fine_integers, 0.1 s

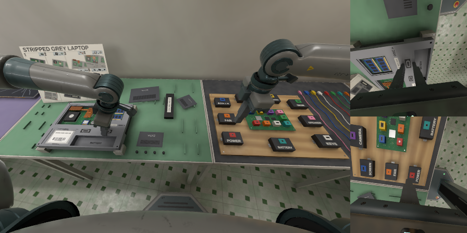R 453 -250 135, 0 0 -100, -100 1 0, 0. L 431 323 69, -1 44 -90, -100 0 1, 26. Base. Camera 130 2 554, 62 2 -78, 3 -100 0
45301,-24955,13531,-22128,22291,-24,0,43065,32347,6899,-19769,19701,4604,2638,0,0,0

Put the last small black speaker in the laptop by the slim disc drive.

45303,-24974,13525,-22131,22295,-34,0,43074,32336,6887,-19745,19678,4649,3147,3,-2,1
